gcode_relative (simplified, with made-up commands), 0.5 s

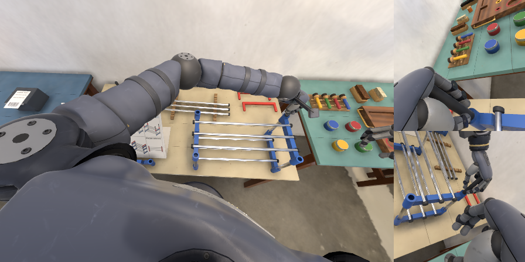R 466 -398 345, 0 0 -100, 42 91 0, 36, tips 15 21 124, 24 72 126, 6 72 125, -10 40 66, -21 39 60. L 590 -185 248, 8 -13 -99, -79 59 -14, 7, tips 15 -35 124, 25 -56 126, 6 -58 125, -10 -43 56, -22 -42 51. Base. Head 25 63. Camera 101 29 751, 42 19 -89, 42 -91 0

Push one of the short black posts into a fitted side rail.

T1 G91 G1 X0.0 Y0.0 Z0.0 A0.0 B0.0 C0.0 S35.9
T2 G91 G1 X1.3 Y-1.4 Z50.1 A0.2 B-1.0 C-0.4 S17.2
T2 M100 (thumb) -0.7 15.1 2.3
T2 M100 (index) 1.4 -11.1 1.5
T2 M100 (middle) 0.0 -9.7 1.3
